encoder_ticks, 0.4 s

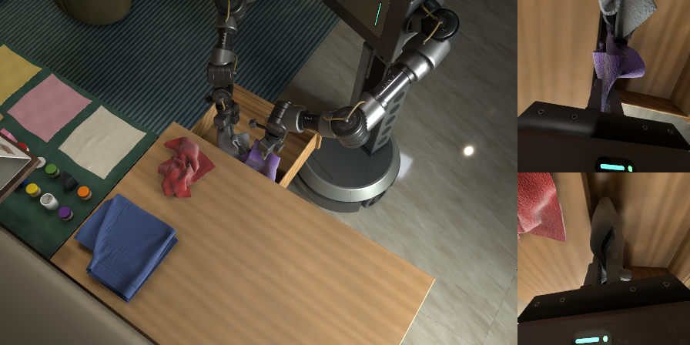R joints 75 11 -110 59 -48 2 24, 621 -92 878, 11 24 -96, -88 -43 -21, 10. L joints 70 10 -101 76 -59 -25 74, 567 59 877, 24 -11 -97, -95 -25 -21, 9. Torso joints 879. Base. Camera 1084 788 2482, -25 -38 -89, -80 60 -3
2906,2169,796,2725,1498,2073,2320,10,2847,2166,903,2908,1379,1766,2890,9,879,0,0,2048

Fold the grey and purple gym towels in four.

2871,2228,800,2834,1516,2002,2340,5,2800,2159,898,2955,1384,1709,2934,4,879,0,0,2048
